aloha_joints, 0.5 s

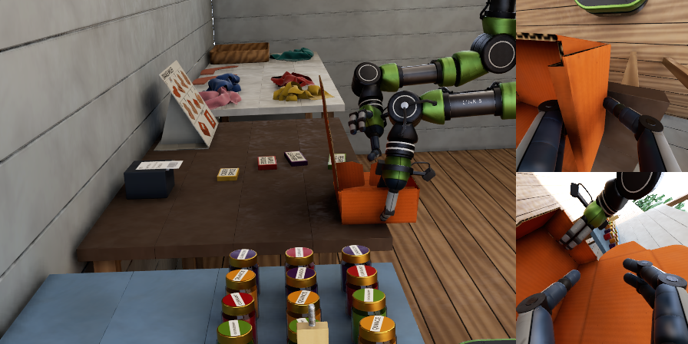R joints -6 -1 88 40 -88 -60, 479 15 932, 25 94 -24, 40 13 91, 61, tips 0 -40 146, 12 38 147, -12 38 147. L joints -9 -7 92 -24 -79 -76, 454 168 806, 18 -31 -93, 6 95 -30, 6, tips 0 9 144, 12 -14 145, -12 -13 146. Torso joints 738. Base. Camera 656 1639 1326, 5 -96 -27, -100 -4 -5
[-0.154, -0.114, 1.601, -0.416, -1.374, -1.325, 0.05, 0.000, 0.009, 0.144, 0.012, -0.014, 0.145, -0.012, -0.013, 0.146, -0.096, -0.015, 1.541, 0.693, -1.540, -1.044, 0.48, 0.000, -0.040, 0.146, 0.012, 0.038, 0.147, -0.012, 0.038, 0.147, 0.738, 0.000, 0.000, 0.000]

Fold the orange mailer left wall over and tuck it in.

[-0.152, -0.114, 1.598, -0.415, -1.372, -1.325, 0.00, 0.000, 0.005, 0.142, 0.012, -0.010, 0.144, -0.012, -0.006, 0.143, -0.432, 0.080, 1.518, 0.385, -1.240, -0.990, 0.48, 0.000, -0.040, 0.146, 0.012, 0.039, 0.146, -0.012, 0.038, 0.147, 0.738, 0.000, 0.000, 0.000]
